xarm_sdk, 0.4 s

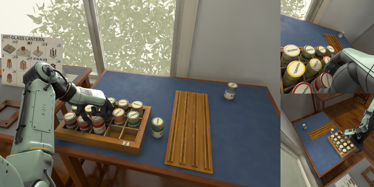R 473 162 120, 0 -1 -100, 75 -66 1, 42, tips 19 24 149, 31 84 150, 8 86 150, -14 52 68. Base. Camera 99 -219 622, 71 35 -61, 43 -90 -3
arm.set_servo_cartesian([473.5, 161.7, 120.5, 179.5, 0.6, 49.0])
arm.set_gripper_position(309)
arm.move_thumb(19.1, 24.3, 148.5)
arm.move_index(30.9, 84.0, 150.3)
arm.move_middle(8.4, 86.4, 149.7)
arm.move_ring(-13.7, 52.0, 67.6)
base.move(0.0, 0.0, 0.0)

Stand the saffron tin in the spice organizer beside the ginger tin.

arm.set_servo_cartesian([473.9, 162.0, 97.3, 179.5, 0.4, 48.9])
arm.set_gripper_position(206)
arm.move_thumb(19.1, 25.2, 148.5)
arm.move_index(30.9, 83.5, 150.3)
arm.move_ring(-13.7, 52.1, 67.6)
